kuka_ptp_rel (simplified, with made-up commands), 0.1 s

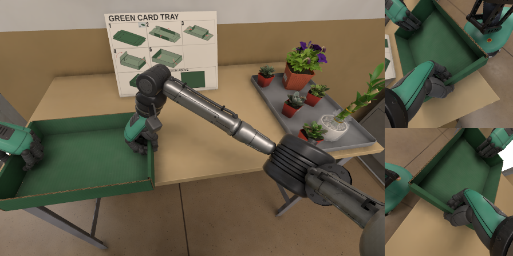R joints 59 10 -55 86 58 -93 -32, 466 39 847, 0 -32 -95, 0 95 -32, 5, tips 16 41 123, 21 61 124, 4 61 124, -13 60 120, -27 65 109. L joints 53 67 -47 90 92 -86 -75, 467 382 848, 1 32 -95, 2 95 32, 5, tips 16 -40 124, 23 -59 124, 4 -60 124, -12 -60 120, -27 -62 109. Torso joints 233. Base. Head -10 40. Camera 142 -14 1283, 66 -13 -74, -17 -98 2

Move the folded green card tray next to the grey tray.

R: PTP_REL {A1 -0.04, A2 0.06, A3 0.00, A4 0.22, A5 -0.02, A6 -0.04, A7 0.11}
R: GRIP(0.0)
L: PTP_REL {A1 -0.08, A2 0.17, A3 0.04, A4 0.21, A5 0.07, A6 0.07, A7 0.06}
L: GRIP(0.0)
SET_base({forward 2.8, left -28.3, turn_left -0.04})
